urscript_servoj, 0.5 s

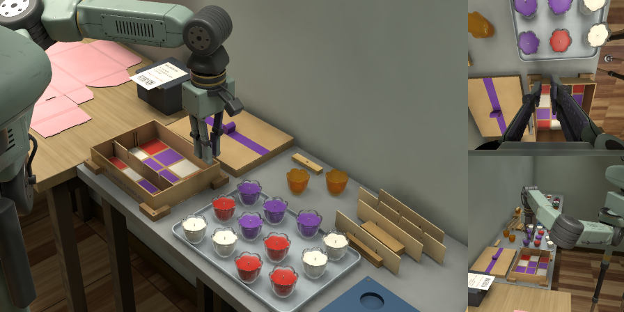R joints -37 106 76 118 69 94 27, 591 -171 107, -1 0 -100, -94 35 1, 16. Torso joints 588. Base. Camera -365 -751 877, 72 39 -58, 48 -88 0
servoj([-0.6493, 1.8525, 1.3310, 2.0595, 1.2003, 1.6444, 0.4748])
rq_move(221)
set_torso([0.588])
set_base([0.000, 0.000, 0.0000])

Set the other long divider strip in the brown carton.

servoj([-0.2952, 1.8831, 1.4380, 1.7902, 1.2347, 1.6221, 0.4290])
set_base([0.000, 0.000, -0.0001])
